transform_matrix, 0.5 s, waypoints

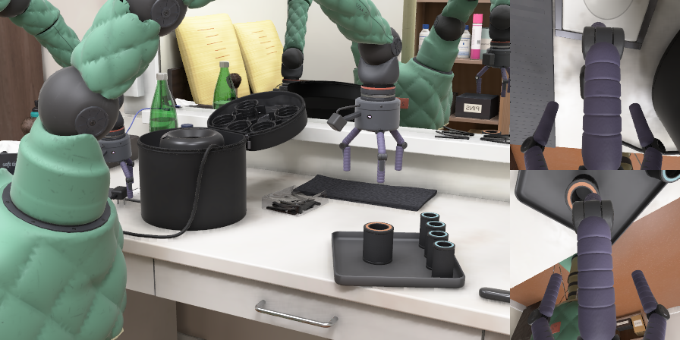R 516 -472 190, 0 0 -100, 0 -100 0, 102. L 606 233 36, 12 2 -99, 60 -80 6, 101. Camera -770 -928 551, 84 47 -25, 49 -87 -1
right matrix: 1.000 -0.001 -0.002 0.516 -0.001 -1.000 -0.001 -0.472 -0.002 0.001 -1.000 0.190; gripper: 0.102
left matrix: 0.794 0.596 0.116 0.606 0.599 -0.801 0.015 0.233 0.102 0.057 -0.993 0.036; gripper: 0.101

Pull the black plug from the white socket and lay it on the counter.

right matrix: 1.000 0.000 -0.002 0.516 0.000 -1.000 0.001 -0.472 -0.002 -0.001 -1.000 0.190
left matrix: 0.794 0.597 0.117 0.583 0.600 -0.800 0.013 0.241 0.102 0.060 -0.993 0.120; gripper: 0.102
